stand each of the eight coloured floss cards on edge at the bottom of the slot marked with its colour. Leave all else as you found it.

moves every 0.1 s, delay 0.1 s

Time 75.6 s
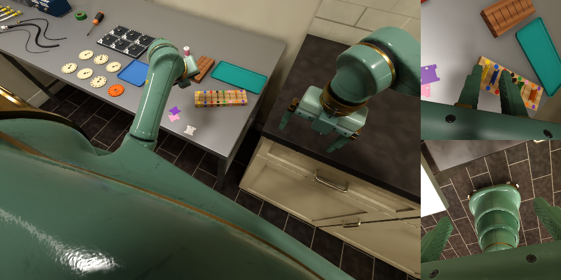C562 R562599305500600500585500447110e611524255 L481617374514579559589464527024e449609284

L481532493500484473500
L481533493500484474500
L481533493500483474500
L483530494501484475500
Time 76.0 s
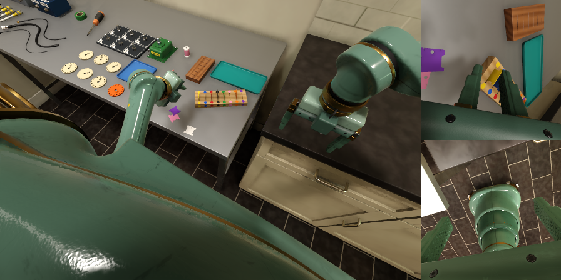C562 R562599305500600500585500447110e611524255 L473630372529571564560434545024e443611268

L487525495501487480500
L491518496500491487500
L495510498500495493500
hold
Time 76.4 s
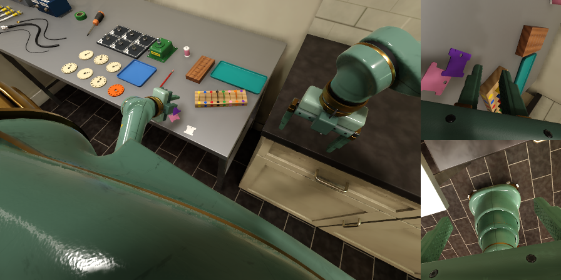C562 R562598305500600500585500447110e611524255 L467640370536561571530421553024e443611259

hold
hold
L500500500
L500501500
L498506499
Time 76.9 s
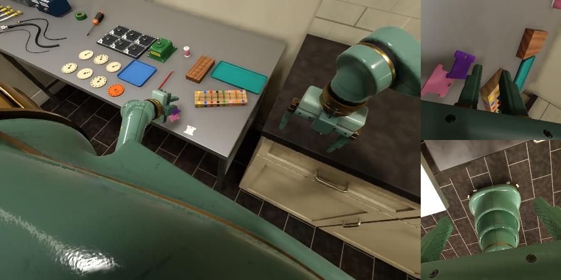C562 R562599305500600500585500447110e611524255 L467641370536560571527420554024e443610258

L497511499500501500500
L498511499
L499508499
L498504500
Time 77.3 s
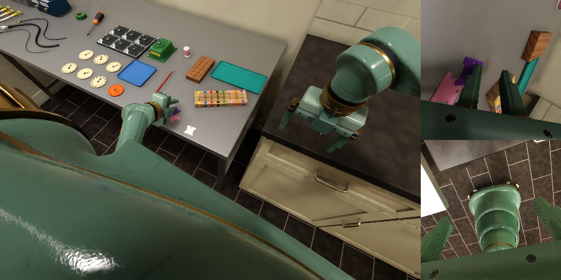C562 R562599305500600500585500447110e611524255 L466645369537560571528420553024e442610258

L497503501
L495503502
L493502502
L492502503
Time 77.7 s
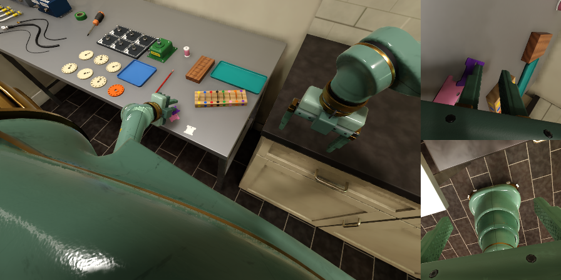C561 R562599305500600500585500447110e611524255 L465645370537560571527420553023e441610259

L492502503
L492501502
L492501502
L492501502
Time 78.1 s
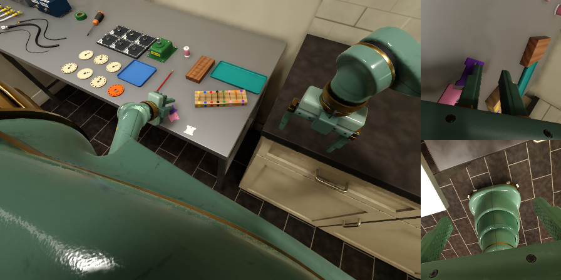C562 R562599305500600500585500447110e611524255 L462645371537560571528420553024e438610259

L492501501
L492501501
L493501500
L495501500
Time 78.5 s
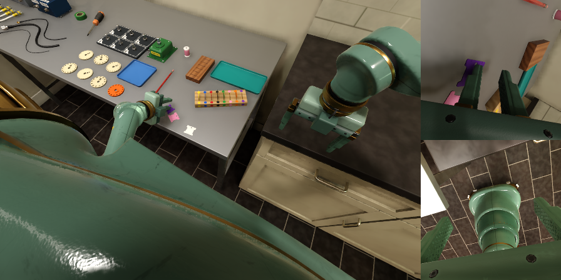C562 R562599305500600500585500447110e611524255 L459645371537560571528420553024e436610260

hold
hold
hold
L502499502
L507498505
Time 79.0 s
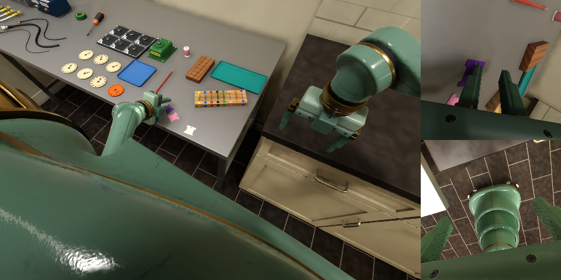C562 R562599305500600500585500447110e611524255 L458645371537560571528420553024e435609260

L509499506
L506502504
L500504499
L494505494
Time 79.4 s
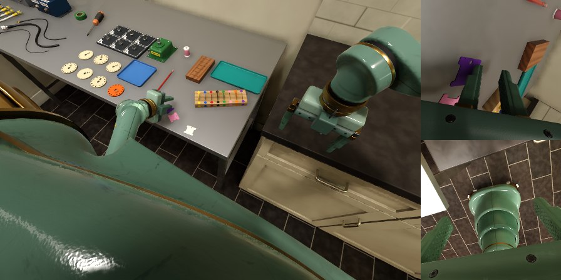C562 R562599305500600500585500447110e611524255 L460645373537560571528420553024e437610262

L487504487
L481503480
L476503475
L474503474
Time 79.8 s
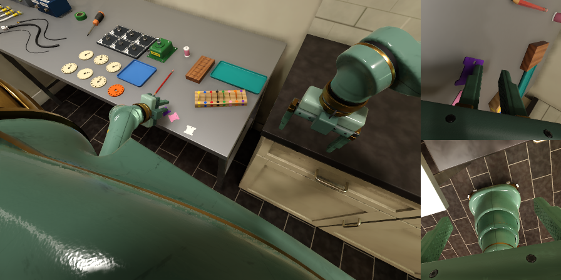C562 R562599305500600500585500447110e611524255 L455645368537560571527420553023e433609257

L476503477
L482503482
L488503488
L494503494
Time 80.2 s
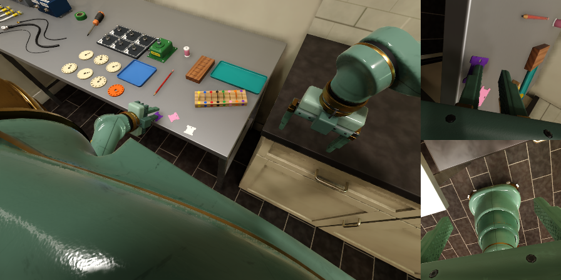C561 R562599305500600500585500447110e611524255 L447645360537559571527419553023e426605249

hold
hold
hold
L500499501
L501493504
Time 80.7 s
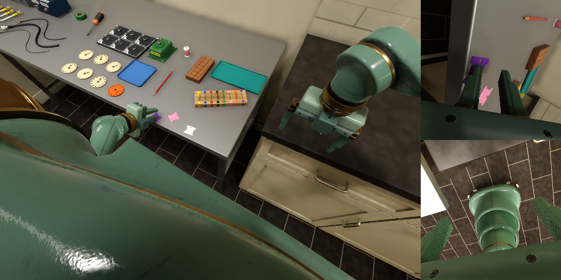C562 R562599305500600500585500447110e611524255 L446645359537559571527420553023e425604247

L503495507
L505503508
L504508506
L502507503
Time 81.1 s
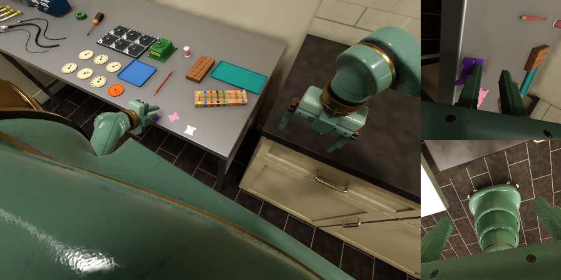C562 R562598305500600500585500447110e611524255 L448645361537560571528420553024e426605250

L498506497
L495504491
L494504489
L496504492
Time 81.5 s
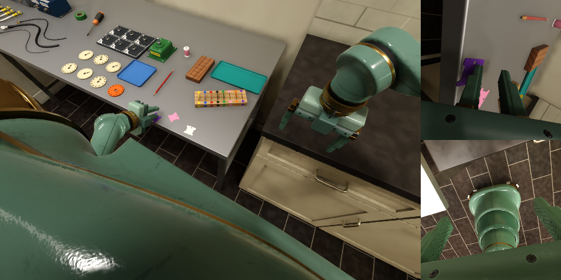C562 R562599305500600500585500447110e611524255 L447645360537559571528420553023e425605249

hold
hold
hold
L497504495
L496504492
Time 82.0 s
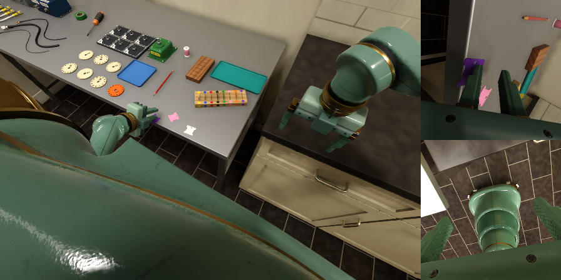C562 R562599305500600500585500447110e611524255 L447645359537559572527419552023e425604248

L495504491
L496503492
L497497495
L498491496500500500500
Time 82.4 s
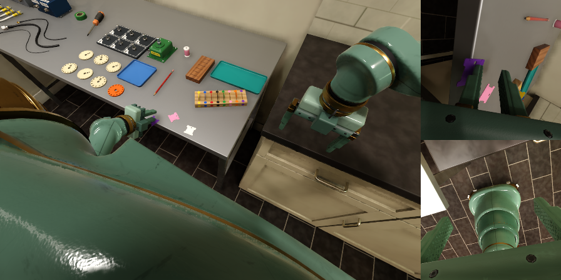C562 R562599305500600500585500447110e611524255 L445645356537559572527419553023e424603245

L496489491506500497500
L493492483513501493500e487485476
L491497479517501491500e485483475
L490502480516500491500e500491479
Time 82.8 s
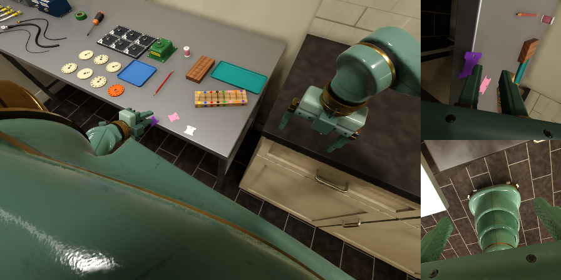C562 R562599305500600500585500447110e611524255 L444642352541549577523413543024e421600240

L491509484515500492500e523505487
L495513489516500492500e539515497
L499514495514500493500
L502512501511500495500
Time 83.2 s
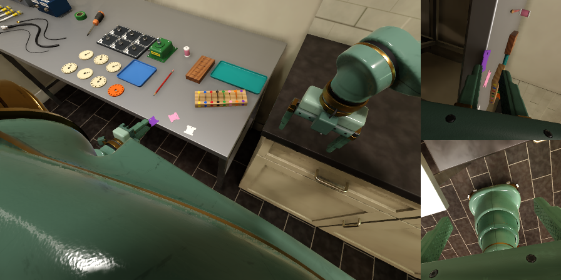C562 R562598305500600500585500447110e611524255 L441646345546525585512403522024e428601234

L505507508506500497500
L508502513
L506499512
L504499507
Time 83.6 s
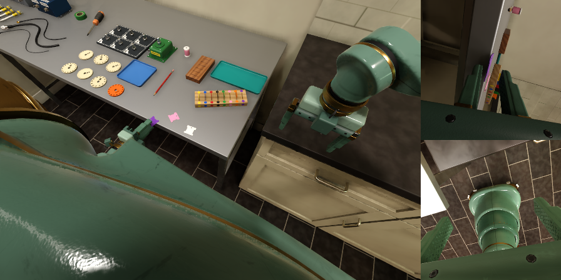C562 R562598305500600500585500447110e611524255 L443648349547517587509401515024e435605239

L502499503
hold
hold
L499500499
L499500498500500499476
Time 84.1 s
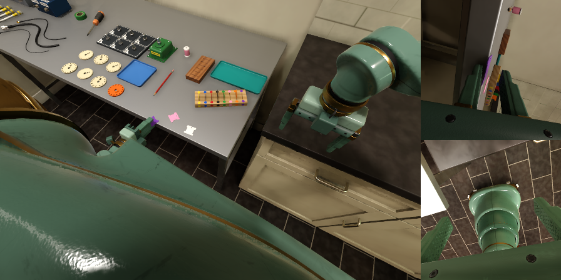C562 R562598305500600500585500447110e611524255 L444648351547517587509402515024e435605241

L499499498
hold
hold
L501498500500500501500
